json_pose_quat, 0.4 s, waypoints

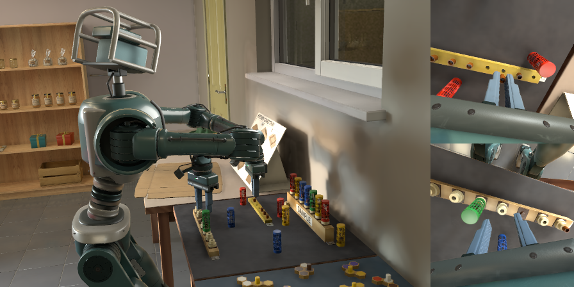R 273 7 93, -1 0 -100, -51 86 1, 41. L 492 177 66, 0 1 -100, -2 100 1, 10. Base. Camera 92 -1508 670, 15 96 -23, 99 -16 -5
{"right": {"position": [0.273, 0.007, 0.093], "rotation": [0.004, 0.262, -0.965, -0.002], "gripper": 0.041}, "left": {"position": [0.492, 0.177, 0.066], "rotation": [0.000, 0.010, -1.000, -0.004], "gripper": 0.010}, "base": [0.000, 0.000, 0.000]}

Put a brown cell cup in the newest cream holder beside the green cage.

{"right": {"position": [0.313, -0.033, 0.129], "rotation": [0.003, 0.213, -0.977, -0.003]}, "left": {"position": [0.432, 0.130, 0.093], "rotation": [0.003, 0.079, -0.997, -0.006], "gripper": 0.009}}
